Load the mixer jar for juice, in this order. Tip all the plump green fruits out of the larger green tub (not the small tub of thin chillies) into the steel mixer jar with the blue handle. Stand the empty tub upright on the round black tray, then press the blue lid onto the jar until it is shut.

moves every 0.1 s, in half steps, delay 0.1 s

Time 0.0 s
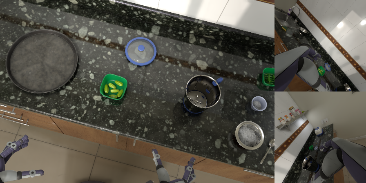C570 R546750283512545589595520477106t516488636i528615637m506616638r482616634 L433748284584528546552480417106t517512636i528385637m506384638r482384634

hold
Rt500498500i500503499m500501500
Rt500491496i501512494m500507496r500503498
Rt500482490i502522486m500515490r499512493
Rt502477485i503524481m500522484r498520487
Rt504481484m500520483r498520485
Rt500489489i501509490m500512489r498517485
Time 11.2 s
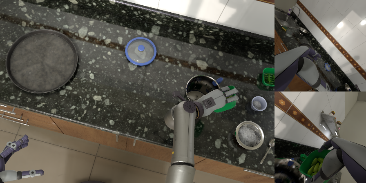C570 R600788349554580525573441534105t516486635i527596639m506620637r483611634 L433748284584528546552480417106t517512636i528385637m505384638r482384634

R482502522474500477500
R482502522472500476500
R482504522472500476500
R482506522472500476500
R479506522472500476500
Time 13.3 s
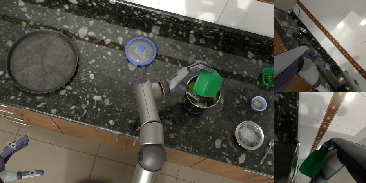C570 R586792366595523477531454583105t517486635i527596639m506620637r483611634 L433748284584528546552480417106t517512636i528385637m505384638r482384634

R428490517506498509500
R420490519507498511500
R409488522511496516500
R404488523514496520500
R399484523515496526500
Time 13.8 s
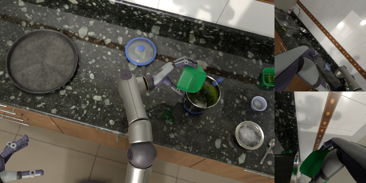C570 R567790370592533480534452581105t517486635i527596639m505620637r483611634 L433748285584528546552480417106t517512636i528385637m505384638r482384634

R401488524518494528500
R399488523522494530500
R405490521519494530500
R405492521519494530500
R405494521521494531500
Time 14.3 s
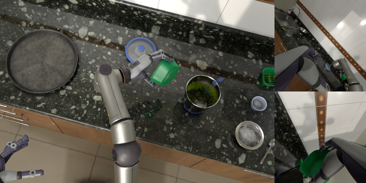C570 R539788377581558493543449574105t517486635i527596639m505620637r483611634 L433748284584528546552480417106t517512636i528385637m506384638r482384634

R406496520519494530500
R407496518519494530500
R407500518521494531500
R412504517522494530500
R412506517520494529500
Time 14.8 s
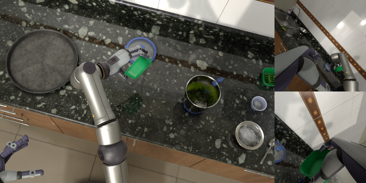C570 R512788383561579509555450567105t517486635i527596639m506620637r483611634 L433748284584528546552480417106t517512636i528385637m506384638r482384634

R413506515519494530500
R415508516519494530500
R415512516521494531500
R413516515521494531500
R419516514521494531500
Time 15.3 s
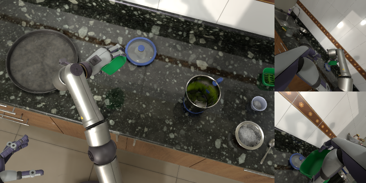C570 R487791388535589528565455561105t517486635i527596639m506620637r483611634 L433748285584528546552480417106t517512636i528385637m505384638r482384634

R419520514519494530500
R419522514519494530500
R422524513519494530500
R424528512519492530500
R423532514521492531500
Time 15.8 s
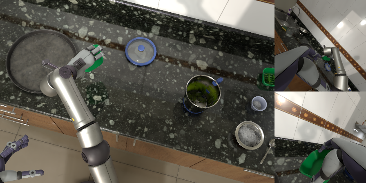C570 R464796393508588546574464557105t517486635i527596639m505620637r483611634 L433748284584528546552480417106t517512636i528385637m505384638r482384634

R424534512521494531500
R423540511521494531500
R427542512519494530500
R426548513519494530500
R423554514519494530500
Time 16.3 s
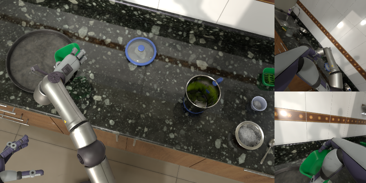C570 R444805397483578560579474556105t517486635i527596639m506620637r483611634 L433748284584528546552480417106t517512636i528385637m506384638r482384634

R422558513518494528500
R421564515516496524500
R425570515513496517500
R432574515510498513500
R442574514506498509500
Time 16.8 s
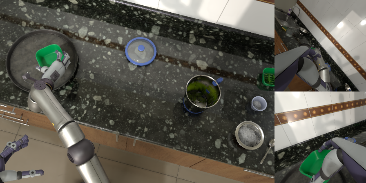C570 R420822402461559571581485557105t517486635i527596639m506620637r483611634 L433748284584528546552480417106t517512636i528385637m506384638r482384634

R453570511504498505500
R468562506502500504500
R478556505
R488544504
R494534501
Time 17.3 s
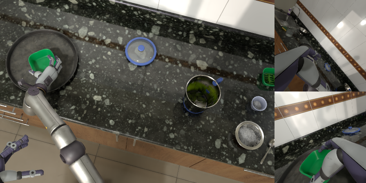C570 R408840404458555572581488557105t516486635i527596639m506620637r483611634 L433748284584528546552480417106t517512636i528385637m505384638r482384634

R500518500
R500508500
hold
hold
hold
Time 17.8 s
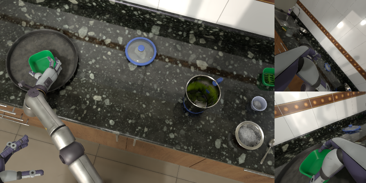C570 R407844405458554573581487557105t517487635i527596639m506620637r483611633 L433748284584528546552480417106t517512636i528385637m506384638r482384634

R500502500t499507502m500495501r500497501
R500498500500500500500t499500500m500501500r500501500
R500496500t500499499i500501500m500501499
R500494500t500499499i500502500m500501499r500501500
Rt500498498i500503500m500501498r500502500
R500496500t500497498i500504500m500502498r500503500
Rt500492495i501514499m500506495r499510496
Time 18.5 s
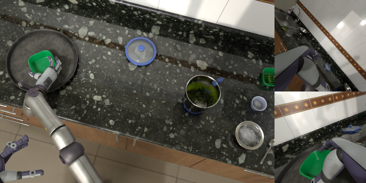C570 R407843405458554573581487557106t517485634i527598639m506623635r483613633 L433748284584528546552480417106t517512636i528385637m505384638r482384634

R500498500t498488493i503525493m500511492r499511495
R500498500t498488493i503525489m500510492r499514492
R500494500t500495496i502517491m500504496
R502486497t501501500m500499501
R505474491m500497502r500501499
